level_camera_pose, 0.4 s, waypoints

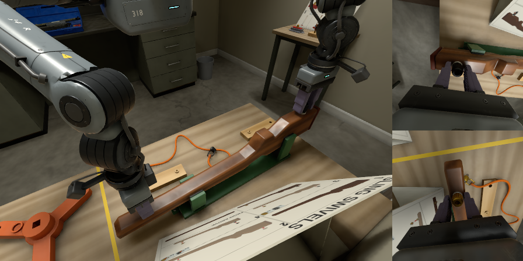R -145 421 198, 0 100 0, -54 0 84, 33. L 310 342 458, 0 100 0, -89 0 -45, 33. Camera 528, -3 68 73, 100 5 0
R464605299500600500446500584033 L577585364500600500411500455033

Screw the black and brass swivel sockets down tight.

R464605299500600500401500517033 L577586365500600500474500403033
